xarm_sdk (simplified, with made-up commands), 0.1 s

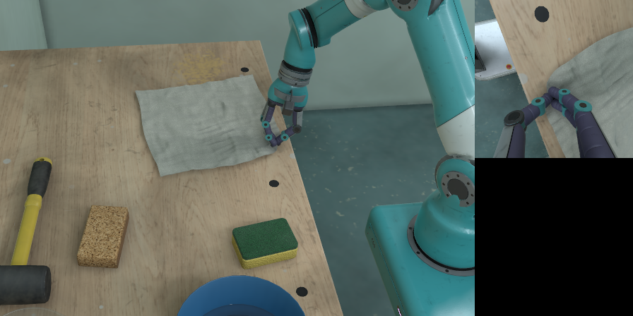R 312 -278 16, 23 18 -96, 95 -24 18, 0, tips 0 -9 122, 10 -1 124, -10 2 123. Camera 553 650 840, -13 -72 -68, -99 14 4
arm.set_servo_cartesian([312.5, -278.4, 15.9, 169.2, -13.1, 78.4])
arm.set_gripper_position(0)
arm.move_thumb(0.0, -8.7, 121.8)
arm.move_index(9.7, -0.6, 123.6)
arm.move_middle(-9.7, 2.1, 122.8)

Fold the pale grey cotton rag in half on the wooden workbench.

arm.set_servo_cartesian([315.1, -280.0, 15.8, 169.2, -13.2, 78.3])
arm.move_thumb(0.0, -4.8, 122.0)
arm.move_index(9.7, -0.8, 123.2)
arm.move_middle(-9.7, 2.8, 123.1)
